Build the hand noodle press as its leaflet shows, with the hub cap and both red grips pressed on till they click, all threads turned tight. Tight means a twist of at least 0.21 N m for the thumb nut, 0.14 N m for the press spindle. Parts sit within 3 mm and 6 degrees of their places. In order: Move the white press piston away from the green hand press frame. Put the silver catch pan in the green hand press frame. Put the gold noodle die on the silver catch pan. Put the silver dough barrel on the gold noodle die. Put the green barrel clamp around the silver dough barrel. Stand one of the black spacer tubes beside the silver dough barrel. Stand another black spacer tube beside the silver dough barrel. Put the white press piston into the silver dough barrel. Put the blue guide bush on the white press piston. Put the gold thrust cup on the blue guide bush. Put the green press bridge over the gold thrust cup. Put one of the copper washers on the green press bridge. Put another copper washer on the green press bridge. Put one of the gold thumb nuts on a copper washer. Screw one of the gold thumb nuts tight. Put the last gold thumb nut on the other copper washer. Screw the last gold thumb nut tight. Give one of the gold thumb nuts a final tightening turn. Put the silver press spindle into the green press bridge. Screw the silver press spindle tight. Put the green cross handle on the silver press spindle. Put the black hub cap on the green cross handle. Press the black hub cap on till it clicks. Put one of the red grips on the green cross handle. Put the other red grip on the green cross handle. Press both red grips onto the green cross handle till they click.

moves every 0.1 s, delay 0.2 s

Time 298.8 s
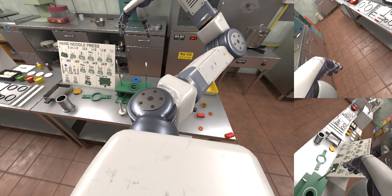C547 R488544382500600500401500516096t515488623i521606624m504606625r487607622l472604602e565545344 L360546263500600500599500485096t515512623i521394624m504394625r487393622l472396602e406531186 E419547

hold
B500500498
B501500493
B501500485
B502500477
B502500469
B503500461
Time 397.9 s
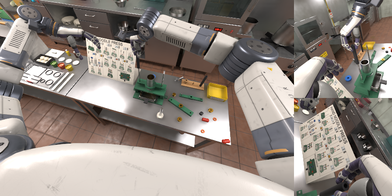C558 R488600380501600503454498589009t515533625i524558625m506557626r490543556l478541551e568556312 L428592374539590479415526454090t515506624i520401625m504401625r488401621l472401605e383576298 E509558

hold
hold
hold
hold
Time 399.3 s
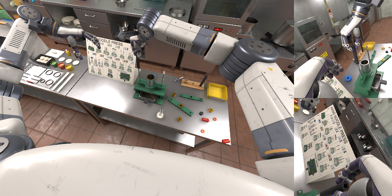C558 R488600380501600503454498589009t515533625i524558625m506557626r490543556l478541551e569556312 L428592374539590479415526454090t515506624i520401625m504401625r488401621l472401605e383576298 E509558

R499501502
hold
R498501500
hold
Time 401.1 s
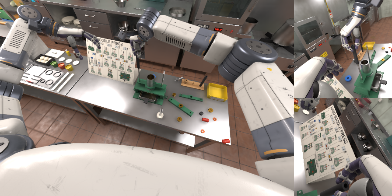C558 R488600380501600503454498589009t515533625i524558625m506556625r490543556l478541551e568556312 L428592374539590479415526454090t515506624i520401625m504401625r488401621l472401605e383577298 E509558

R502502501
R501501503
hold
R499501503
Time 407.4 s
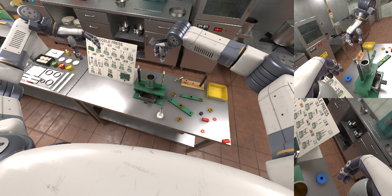C558 R522609383501600502467498594030t515524624i523569625m507570625r490540566l479539560e592562304 L428593374539590479415526454090t515506624i520401625m504401625r488401621l472401605e383577298 E509558

R560500506499508500500e528498482
R560501506499508500500t500499500i500501500m500501500
R559501506499507500500
R559504506500507500500t500499500
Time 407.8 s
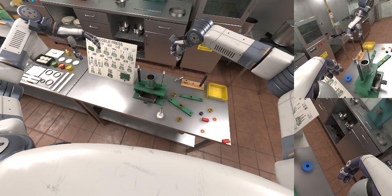C558 R548608386500600502478499598032t515524624i523570625m507570625r490540566l479539560e607561296 L428592374539590479415526454090t515506624i520401625m504401625r488401621l472401605e383576298 E509558

R559509506500507500500
R558515505500507500500e516505485
R556521505500507500500e513506487
R552527505500507500500t500499500i500501500e509509490
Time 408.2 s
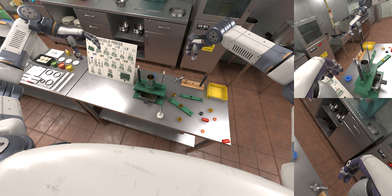C558 R570610388500600501487499599033t515523624i524571625m507571625r490540566l479539560e614562289 L428592374539590479415526454090t515506624i520401625m504401625r488401621l472401605e383576298 E509558

R549533505499506500500e505513492
R547537505500506500500e503513494
R545540504500506500500e500516496
R541541504500505500500e497516497
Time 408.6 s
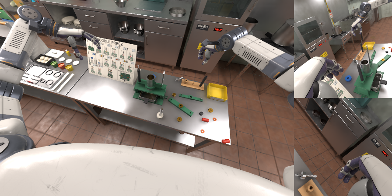C558 R590621389500600500496500600035t515522624i524572625m507571625r490540566l479539560e616566286 L428592374539590479415526454090t515506624i520401625m504401625r488401621l472401605e383577298 E509558

R537540503500504500500
R529535503500504500500
R517527502
R506518501
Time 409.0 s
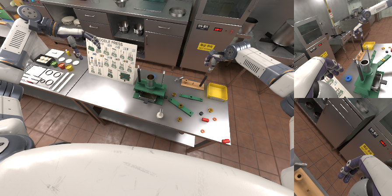C558 R605636391500600500502500600035t515522624i524572625m507571625r490540566l479539560e614573286 L428592374539590479415526454090t515506624i520401625m504401625r488401621l472401605e383577298 E509558

R501509500
hold
hold
R500505500
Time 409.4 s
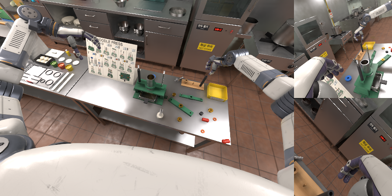C558 R608642391500600500504500600035t515522624i524572625m507571625r490540566l479539560e613575287 L428592374539590479415526454090t515506624i520401625m504401625r488401621l472401605e383576298 E509558

R501511499
R501521498
R502527498
R501529498
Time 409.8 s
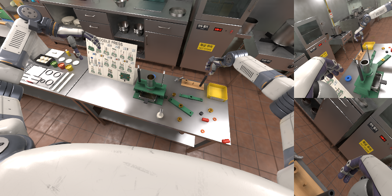C558 R608645391500600500504500600035t515522624i524572625m507571625r490540566l479539560e612577287 L428592374539590479415526454090t515506624i520401625m504401625r488401621l472401605e383577298 E509558

R501528499500501499500
R500522500
R500517500
hold
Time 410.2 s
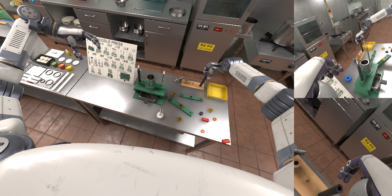C558 R609654390500600500504500600035t515522624i524572625m507571625r490540566l479539560e609581288 L428592374539590479415526454090t515506624i520401625m504401625r488401621l472401605e383577298 E509558

R500504500
R501500500
hold
hold
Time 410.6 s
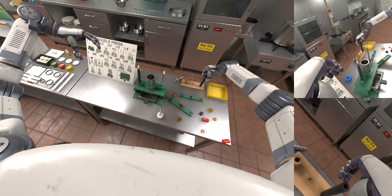C558 R609659390501600500505500600035t515522624i524572625m507571625r490540566l479539560e607583289 L428592374539590479415526454090t515506624i520401625m504401625r488401621l472401605e383576298 E509558

Rt500504500i500495500m500496500
hold
Rt500504500i500495500m500496500
Rt500503500i500495500m500496500
Rt500503500i500495500m500496500
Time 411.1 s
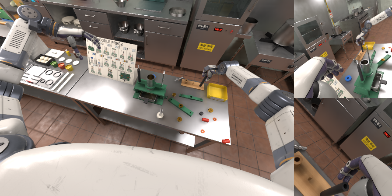C558 R609658390500600500505500600029t515525624i524568625m507568625r490540566l479539560e607583288 L428592374539590479415526454090t515506624i520401625m504401625r488401621l472401605e383577298 E509558

Rt500503500i500495500m500496500
Rt500503500i500495500m500496500
Rt500504500i500495500m500496500
Ri500495500m500496500
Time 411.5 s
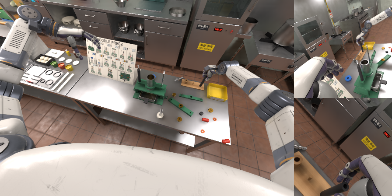C558 R609658390501600500505500600019t515528624i524562625m507563625r490540566l479539560e607583288 L428592374539590479415526454090t515506624i520401625m504401625r488401621l472401605e383577298 E509558

Rt500498500i500495500m500495500
Ri500499500m500495500
Rm500495500
Rm500495500
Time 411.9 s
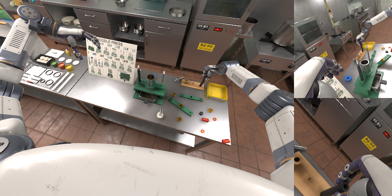C558 R609658390500600500505500600013t515529624i524557626m507558625r490540566l479539560e607583289 L428592374539590479415526454090t515506624i520401625m504401625r488401621l472401605e383577298 E509558

Rt500503500i500498500m499500500
Rt500507499i499496499m499500499r500500498l500500498
Rr500500497
Ri500497499m500497499r500500497l501500497
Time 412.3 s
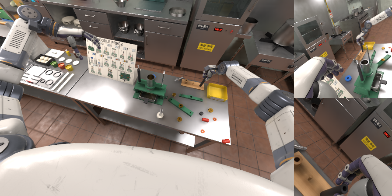C558 R609658390501600500505500600013t515528624i524557626m506555626r490540566l479539560e607583288 L428592374539590479415526454090t515506624i520401625m504401625r488401621l472401605e383577298 E509558

Ri500497499r500500497
R500497500t500505499i500496499m500496499l501501498
R500491500t500506499r500501498l500501498
R498480499500499500500r500501498
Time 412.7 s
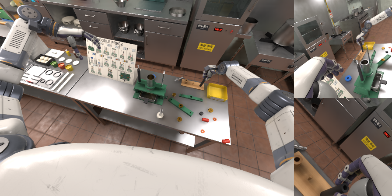C558 R609658390500600500505500600010t515530624i524555625m506555625r490540562l479539556e607583288 L428592374539590479415526454090t515506624i520401625m504401625r488401621l472401605e383577298 E509558

R493467498500497500500t500507498i499497499m500497498l500501498e517481494
R482459495500493500500r499501498
R468459491500488501500l500501498
R457463488500484501500m500496498r500501498
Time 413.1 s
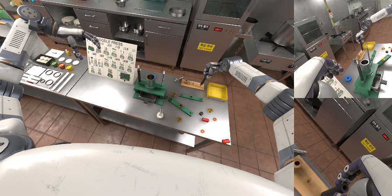C558 R606648390501600500501500600010t515530624i524555625m506555625r490541560l479541554e612577286 L428592374539590479415526454090t515506624i520401625m504401625r488401621l472401605e382577298 E509558

R453464487500483500500t501508498i499496498r500501498
R452464487499483500500l500500499
R452464487499482500500r500501498e505484500
R452463487499482501500i499496499l500500499
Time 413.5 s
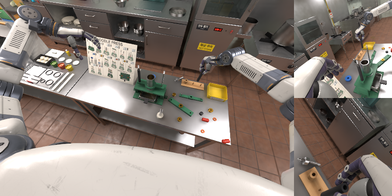C558 R590634385501600501480500598010t515530624i524555625m506555625r490542557l478541552e617572283 L428592374539590479415526454090t515506624i520401625m504401625r488401621l472401605e383577298 E509558

R452464487500482501500
R452464487500483501500
R453465487500483500500
R453464488499483500500
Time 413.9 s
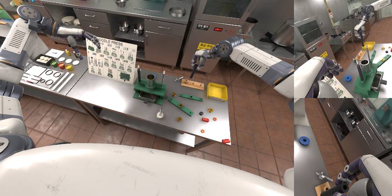C558 R572620380500600501458499591010t515530624i524555625m507555625r490543556l478541551e618567284 L428592374539590479415526454090t515506624i520401625m504401625r488401621l472401605e383576298 E509558

R453465487499483500500e490485513
R452464487499482501500
R453464487500482501500
R453464487500483501500
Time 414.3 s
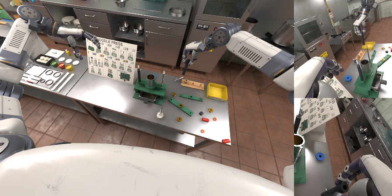C558 R556609376500600500441500581010t515530624i524555625m507555625r490543556l478541551e616564287 L428592374539590479415526454090t515506624i520401625m504401625r488401621l472401605e383577298 E509558

R453464487500483500500
R454466488500484500500
R457469489500484500500e479484517
R467480491499488500500
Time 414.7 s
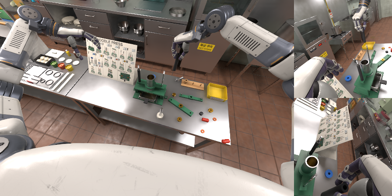C558 R538595371500600500424500565010t515530624i524555625m507555625r490543556l478541551e610559293 L428593374539590479415526454090t515506624i520401625m504401625r488401621l472401605e383577298 E509558

R480495494499492500500
R491506497
R498506499500499501500
hold
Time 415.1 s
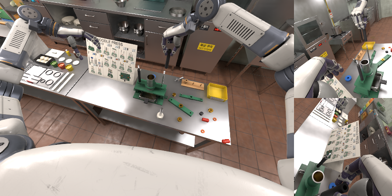C558 R527590368500600500416500554010t515530624i524555625m507555625r490543556l478541551e603555298 L428593374539590479415526454090t515506624i520401625m504401625r488401621l472401605e383577298 E509558

hold
R500500500
hold
R499502501
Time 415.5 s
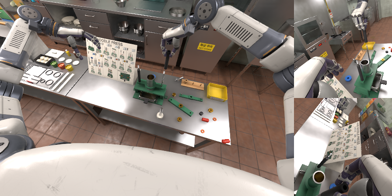C558 R526590368499600500416500553010t515530624i524555625m507555625r490543556l478541551e603556298 L428592374539590479415526454090t515506624i520401625m504401625r488401621l472401605e383577298 E509558

R499504500
R498506500
R498506500
R498506500
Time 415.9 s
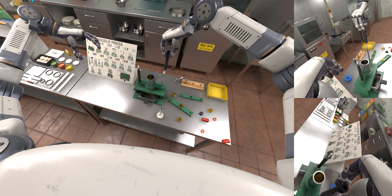C558 R526591368499600500416500554010t515530624i524555625m507555625r490543556l478541551e603556298 L428592374539590479415526454090t515506624i520401625m504401625r488401621l472401605e383577298 E509558

R498507500
R499507500
R500507500
R500506500
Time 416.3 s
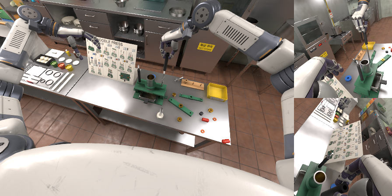C558 R525594368499600500416500554010t515530624i524555625m507555625r490543556l478541551e603558298 L428593374539590479415526454090t515506624i520401625m504401625r488401621l472401605e383577298 E509558

R500506500
R500506501
R500506501499500500500
R500506502
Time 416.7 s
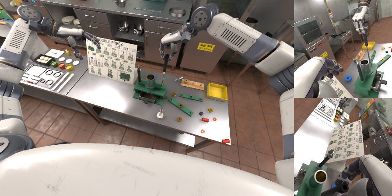C558 R525596368500600500416500554010t515530624i524555625m507555625r490543556l478541551e603559298 L428592374539590479415526454090t515506624i520401625m504401625r488401621l472401605e383577298 E509558

R500506501499500500500
R500506501499500500500
R500506501
R500506500
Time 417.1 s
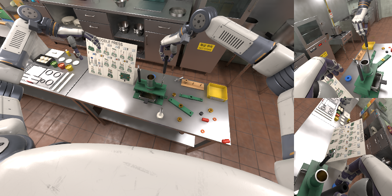C558 R525599368500600499416500554010t515530624i524555625m507555625r490543556l478541551e602560299 L428593374539590479415526454090t515506624i520401625m504401625r488401621l472401605e383577298 E509558

R500506500
R500505500
R500504500
hold
